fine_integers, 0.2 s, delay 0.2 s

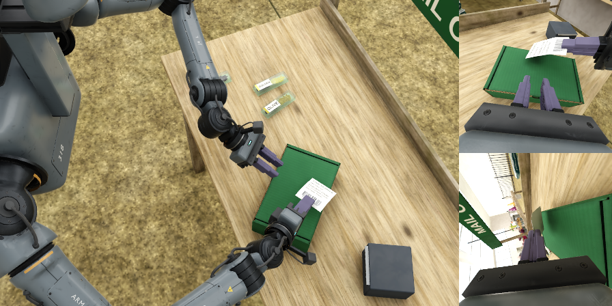R 627 -68 149, 57 75 -35, -21 -27 -94, 0. L 550 38 134, 75 -34 -57, -41 -91 0, 24. Base. Camera 454 -551 1289, -2 48 -88, 100 0 -2
62723,-6845,14932,-18438,6252,-4287,4,55000,3796,13424,25642,-5526,13431,2378,0,0,0

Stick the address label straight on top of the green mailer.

59713,-3770,14973,-18902,3945,-2703,33,55014,3806,13437,25643,-5529,13432,2378,2,-5,-1
